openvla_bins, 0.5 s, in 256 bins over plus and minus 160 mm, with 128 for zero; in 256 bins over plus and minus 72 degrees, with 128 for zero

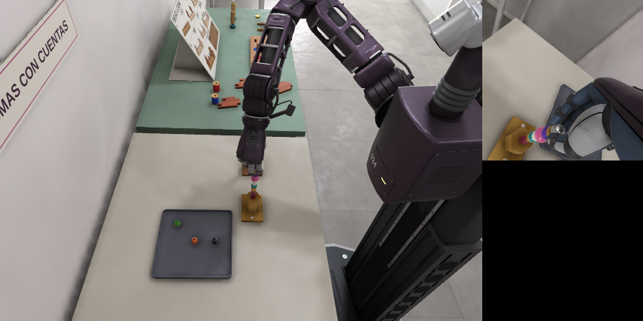R 38 17 853, 0 56 83, -18 82 -55, 7, tips 13 29 104, 20 48 105, 5 49 105, -9 35 47, -18 35 43. Base. Camera 832, 3 -67 -74

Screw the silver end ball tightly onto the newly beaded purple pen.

128 128 128 128 128 128 48 127 111 133 129 138 131 128 138 131 128 128 128 128 128 128 128 128 128
